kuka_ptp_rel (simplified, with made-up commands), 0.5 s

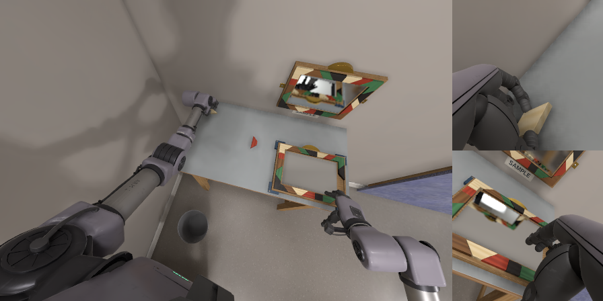R joints -7 56 128 -141 72 -148, 396 -305 139, 0 0 -100, 100 0 0, 96, tips 15 -12 123, 26 105 124, 5 106 125, -16 106 122, -40 102 103. L joints 43 9 43 17 -51 -18, 691 343 5, 0 -1 -100, -99 13 0, 12, tips 15 -26 108, 22 -63 110, 5 -44 68, -11 -40 61, -27 -38 55. Torso joints 528. Base. Head 25 67. Camera 213 25 757, 35 17 -92, 42 -91 0

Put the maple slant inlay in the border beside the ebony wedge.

L: PTP_REL {A1 -12.28, A2 -1.24, A3 30.32, A4 4.84, A5 -19.68, A6 -7.21}
L: GRIP(0.0)
L: SET_thumb({thumb_x 0.0, thumb_y -3.2, thumb_z -1.6})
L: SET_index({index_x 0.0, index_y 2.2, index_z -1.7})
L: SET_middle({middle_x 0.0, middle_y -0.6, middle_z -2.9})
L: SET_ring({ring_x -0.1, ring_y -1.3, ring_z -2.8})
L: SET_little({little_x -0.1, little_y -1.2, little_z -3.4})
